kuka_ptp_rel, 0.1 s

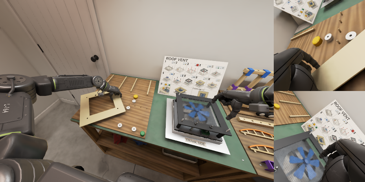R joints 115 78 -98 131 84 -69 36, 437 -246 239, 0 0 -100, 94 34 -1, 46, tips 13 -1 104, 13 79 106, 5 37 62, -8 34 56, -17 33 50. L joints 100 62 -123 91 120 -33 -41, 543 290 41, 0 0 -100, -64 77 0, 34, tips 13 -8 104, 13 -70 105, 6 -38 53, -8 -36 47, -18 -35 43. Torso joints 726. Base. Camera 134 22 542, 71 19 -68, 26 -97 0

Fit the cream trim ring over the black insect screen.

R: GRIP(46.3)
L: GRIP(18.6)
